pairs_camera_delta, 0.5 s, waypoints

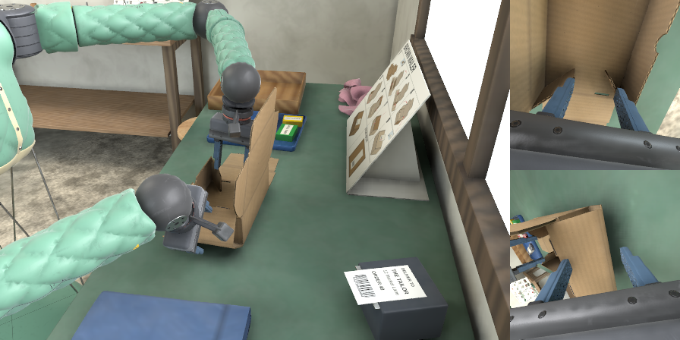R -104 114 946, 18 31 93, -18 94 -28, 72. L -56 -8 1162, -12 87 48, -96 -22 18, 59. Base. Camera 650, -1 -86 -51

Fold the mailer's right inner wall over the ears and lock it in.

R: position x=+20 y=-29 z=+53 rotation rx=+2.0 ry=+0.4 rz=-0.2 grip=-14 | L: position x=+0 y=+7 z=+4 rotation rx=-0.2 ry=-0.2 rz=+0.3 grip=+9 | base forward=+0 left=+0 turn_left=+0.0
